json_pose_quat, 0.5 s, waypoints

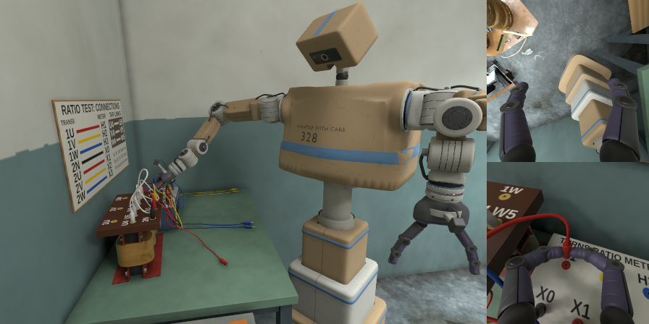R 427 -641 150, 78 -28 -56, -34 -94 0, 7, tips 0 -13 130, 0 10 131. L 251 330 182, 0 0 -100, 47 -88 0, 126, tips 0 75 146, 0 -74 147. Base. Camera 880 400 531, -69 -69 -23, -70 71 -3
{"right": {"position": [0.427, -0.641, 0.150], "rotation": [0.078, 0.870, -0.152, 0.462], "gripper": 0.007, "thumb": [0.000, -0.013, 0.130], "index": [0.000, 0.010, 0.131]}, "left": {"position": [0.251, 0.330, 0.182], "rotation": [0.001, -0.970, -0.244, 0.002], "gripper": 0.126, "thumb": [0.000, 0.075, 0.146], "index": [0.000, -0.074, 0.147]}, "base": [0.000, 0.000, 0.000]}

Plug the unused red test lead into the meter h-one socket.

{"right": {"position": [0.427, -0.639, 0.149], "rotation": [0.084, 0.870, -0.154, 0.461], "gripper": 0.000, "thumb": [0.000, -0.005, 0.126], "index": [0.000, -0.003, 0.123]}}
